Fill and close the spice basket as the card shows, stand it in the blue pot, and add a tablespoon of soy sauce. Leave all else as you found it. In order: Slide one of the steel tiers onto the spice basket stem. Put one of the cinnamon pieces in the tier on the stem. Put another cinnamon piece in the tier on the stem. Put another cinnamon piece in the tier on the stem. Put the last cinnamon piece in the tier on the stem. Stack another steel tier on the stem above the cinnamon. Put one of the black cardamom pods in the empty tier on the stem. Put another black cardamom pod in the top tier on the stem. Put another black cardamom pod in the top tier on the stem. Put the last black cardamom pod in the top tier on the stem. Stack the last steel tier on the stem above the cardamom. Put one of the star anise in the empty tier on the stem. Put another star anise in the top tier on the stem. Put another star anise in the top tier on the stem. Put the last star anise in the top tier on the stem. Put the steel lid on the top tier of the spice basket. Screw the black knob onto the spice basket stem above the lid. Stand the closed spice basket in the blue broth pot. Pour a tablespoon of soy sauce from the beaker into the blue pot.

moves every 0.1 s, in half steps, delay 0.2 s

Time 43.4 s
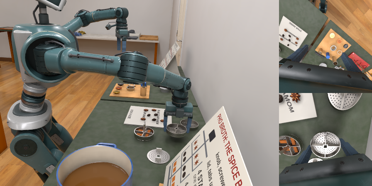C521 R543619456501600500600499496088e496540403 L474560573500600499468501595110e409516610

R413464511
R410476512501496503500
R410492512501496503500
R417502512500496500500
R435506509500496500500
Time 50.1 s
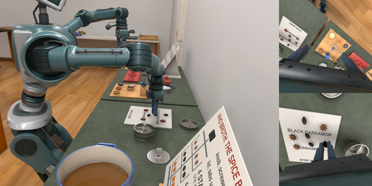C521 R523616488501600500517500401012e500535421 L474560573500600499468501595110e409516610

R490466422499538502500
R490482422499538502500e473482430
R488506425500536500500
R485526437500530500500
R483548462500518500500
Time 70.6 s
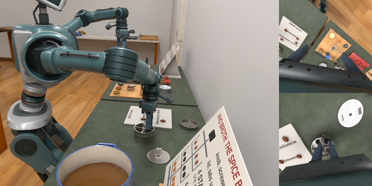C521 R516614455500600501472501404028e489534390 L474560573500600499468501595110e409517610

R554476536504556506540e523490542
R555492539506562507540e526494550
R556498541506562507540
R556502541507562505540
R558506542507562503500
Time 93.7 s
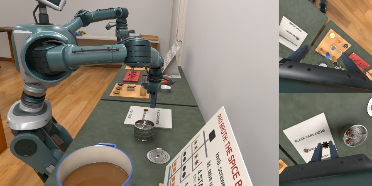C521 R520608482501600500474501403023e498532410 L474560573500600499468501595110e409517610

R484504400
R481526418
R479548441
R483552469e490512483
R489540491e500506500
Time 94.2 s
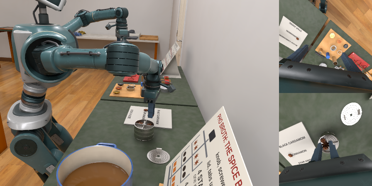C521 R515611457500600501474501403023e488535389 L474559573500600499468501595110e409517610

R495522502e504504506
Re503504503
hold
hold
hold
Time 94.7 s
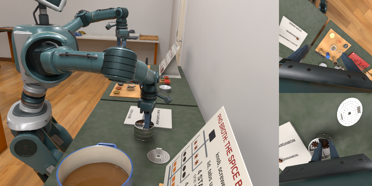C521 R513618455500600500474500403023e489536390 L474559573500600499468501595110e409517610

hold
R500500500500500500510
hold
hold
hold
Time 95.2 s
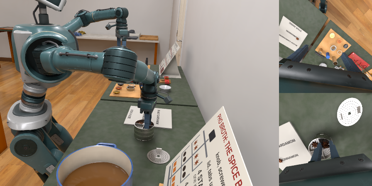C521 R513618455500600500474500403033e489536390 L474560573500600499468501595110e409517610

R502494501
R508470501
R514446508500500500505
R512454542
R508478579500498500500
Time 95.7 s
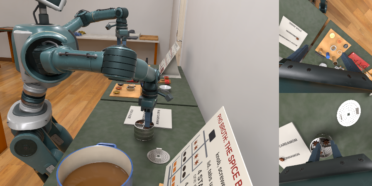C521 R514612456500600500474500403034e488534389 L474559573500600499468501595110e409517610

R501500600
R498512606500498500500
R497518605500496500500e536504600
R497520603e528506599
R498524601500498500500e520514596
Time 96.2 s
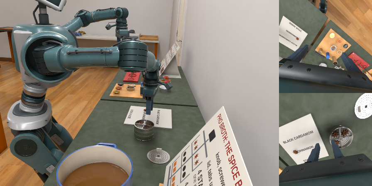C521 R515611480500600500476500403038e498533412 L474559573500600500468500595110e409516610

R498528601502498501500e514524595
R496530601502496501500e507524596
R497530599e500526598
R498530597e493532597
R497532588500498500500
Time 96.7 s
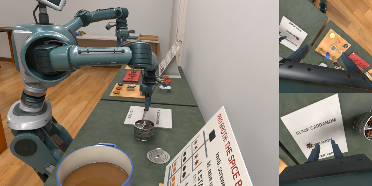C521 R515619507500600500479499402038e501539439 L474560573500600500468500595110e409516610

R498524566
R499516543
R500508520
hold
R502500501
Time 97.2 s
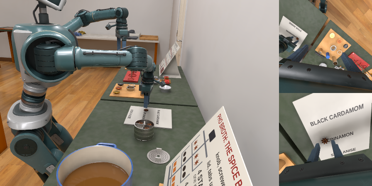C521 R514624523499600499480499402038e498545455 L474560573500600500468500595110e409516610

hold
hold
hold
R501516498501498498500
R502530496
R502532496
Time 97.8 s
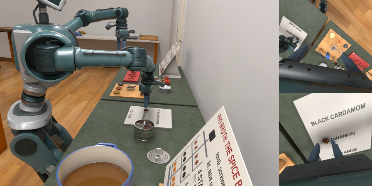C521 R515625523500600500480500402038e498546455 L474559573500600499468501595110e409516610

R501526498
R500516500
hold
hold
R500500500500500500482
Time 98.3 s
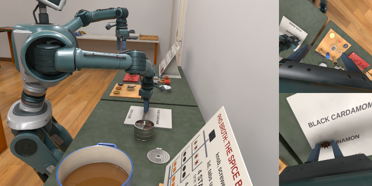C521 R515631523501600500481500402038e498549455 L474560573500600499468501595110e409516610

hold
hold
hold
hold
hold
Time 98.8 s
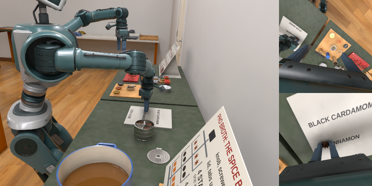C521 R515631523501600500481500402023e498549455 L474560573500600499468501595110e409516610

R498468495500500500496
R498436484
R493426456
R486438425500502500500
R483448408
R479456400499504502500
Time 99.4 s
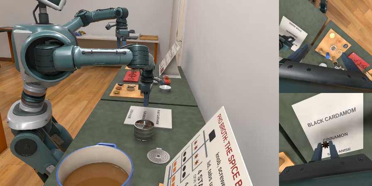C521 R513617514501600500480500402023e501539444 L474560573500600499468501595110e409516610

R477464395499504502500
R479470391
R479478391499504502500e478474393
R478486388
R478492388497504501500
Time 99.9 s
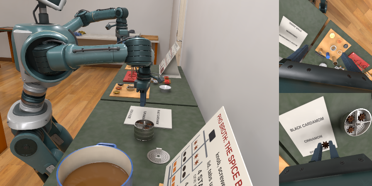C521 R507609489501600501478501402023e500532420 L474560573500600499468501595110e409516610

R479500391
R485522402
R494544421500502500500
R502552453
R508546482
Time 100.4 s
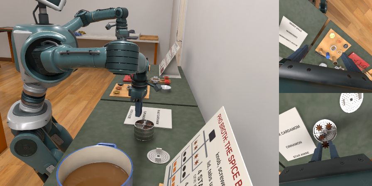C521 R502612460500600501475501403023e488533390 L474559573500600499468501595110e409517610

R508526497
hold
hold
hold
hold
R500500500500500500510
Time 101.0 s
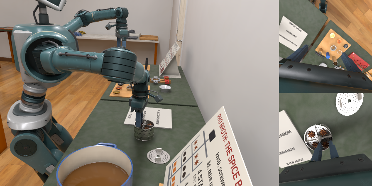C521 R503618457500600501475501403023e488536389 L474560573500600499468501595110e409517610

hold
hold
hold
R497486501
R493460501e493478495
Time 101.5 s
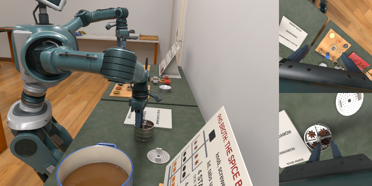C521 R503618457500600501475501403033e488536389 L474560573500600499468501595110e409517610

R502446486500498500540
R523456456497494501540
R542480431499492502540
R553506422500490500539
R554526423498490499500
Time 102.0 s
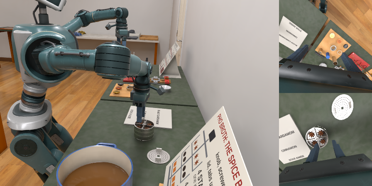C521 R508608450500600500478500402052e482533382 L474560573500600499468501595110e409517610

R553538427497490501500
R549546430499490502500e487510486
R544550436500492500500
R537544448499494497500
R524534464498496499500
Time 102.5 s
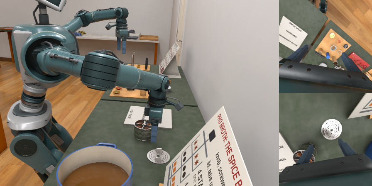C521 R521618431499600500487500401082e477537376 L474560573500600499468501595110e409517610

R513520479
R506506492500498500500
hold
hold
hold
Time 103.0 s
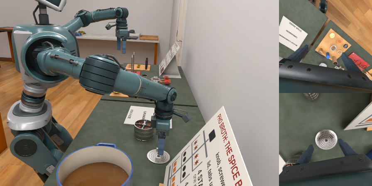C521 R525623425500600500489500401082e477539376 L474559573500600499468501595110e409517610

hold
R494522499500504500500
R490542498501506498500
R493544497e503524499
R496534498
R498520499
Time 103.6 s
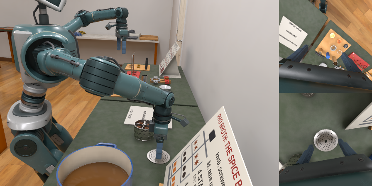C521 R524629425500600500487500401082e478540376 L474560573500600499468501595110e409517610

hold
hold
R500498500500500500474
hold
R502500501
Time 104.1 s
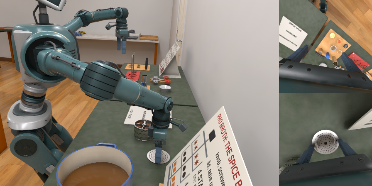C521 R524632425500600500487500401080e478543376 L474560573500600499468501595110e409517610

hold
R500502500
hold
R500502500500500500492
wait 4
R500474500
R498446504
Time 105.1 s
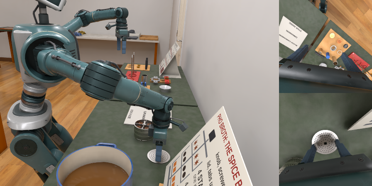C521 R524632425500600500487500401063e478543376 L474560573500600499468501595110e409517610

R491426520500502500500
R482424538500504500500
R474434556500506500500
R466448570500508500500
R462464579499510502500e532480533
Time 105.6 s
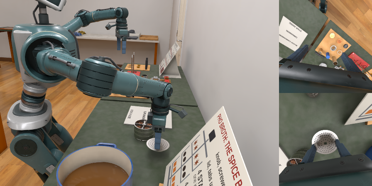C521 R521616431501600500485500401063e476539375 L474560573500600499468501595110e409517610

R460476583499510502500e538478542
R460490583502510501500e539484547
R463500576503508499500
R471506557502506501500
R481506540500504500500
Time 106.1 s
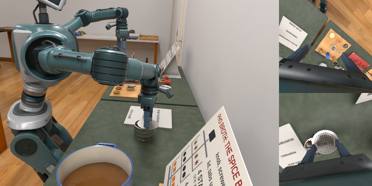C521 R510609452500600500476500403063e486535385 L474560573500600500468500595110e409516610

R491504520
hold
R500498500502500501500
hold
hold
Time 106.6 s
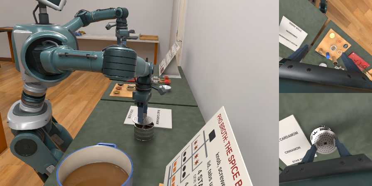C521 R507610459500600499474500404063e488535389 L474560573500600499468501595110e409516610

hold
R509502508
R515502515
R512506514
R505512504
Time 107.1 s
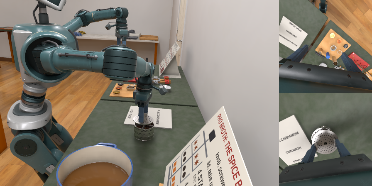C521 R509611460500600500474500404063e489535391 L474559573500600500468501595110e409516610

R500518500
R498520499
R500520500
R500520500
hold
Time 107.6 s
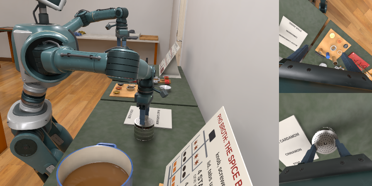C521 R509615461500600500474500404063e490537392 L474560573500600499468501595110e409516610

hold
R500500500
hold
hold
R500500500500500500514
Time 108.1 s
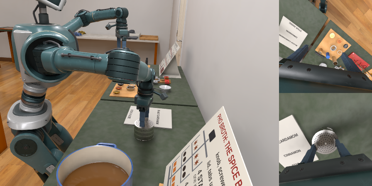C521 R509617461500600500474500404063e491538393 L474560573500600499468501595110e409516610

hold
hold
hold
R501482498
R500452496
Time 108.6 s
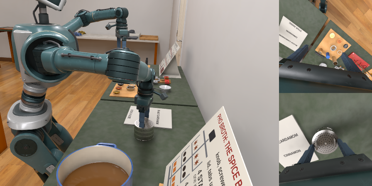C521 R509617461500600500474500404077e491538393 L474560573500600499468501595110e409516610

R500434474500492500477
R500438439500478500500
R498454412499468502500e442494427
R497468399499464502500e432502425
R498476397497462501500
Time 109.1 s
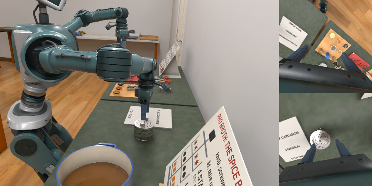C521 R509603449500600500487500401056e482534381 L474560573500600499468501595110e409516610

R498480397497462501500
R498480397499462502500
R499478395500460500500
R499478395500460500500
R497480394497462501500
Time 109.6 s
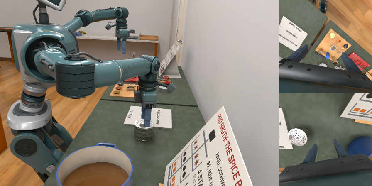C521 R509597422500600501523501403054e461540364 L474560573500600499468501595110e409516610

R500482393497462501500
R500484392499462502500
R501486390499462502500e449530487
R501490390499462502500
R501494390500462500500
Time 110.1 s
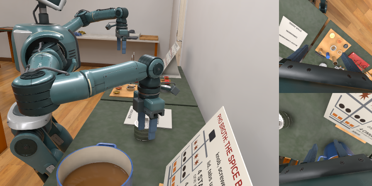C521 R509592393500600500555500417054e444547357 L474560573500600499468501595110e409516610

R504496389500464500500
R502500388497466501500
R499504389497468501500e487510499
R494510391500470500500e487512499
R489518393500472500500e487508499
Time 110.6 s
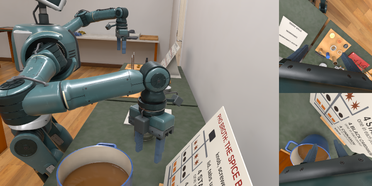C521 R510592363500600500579500439054e436551356 L474559573500600499468501595110e409516610

R479526396499474502500e483506499
R471532399498478499500
R463538402498482499500
R457542406498486499500
R453546411500488500500
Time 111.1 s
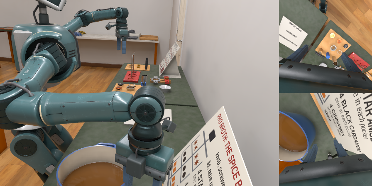C521 R504599335500600501590500457054e432553356 L474559573500600499468501595110e409517610

R450548413500488500500e489510500
R451548416499490502500e499510502
R452548419499490502500e507506503
R460540431498492499500
R471528451498494499500
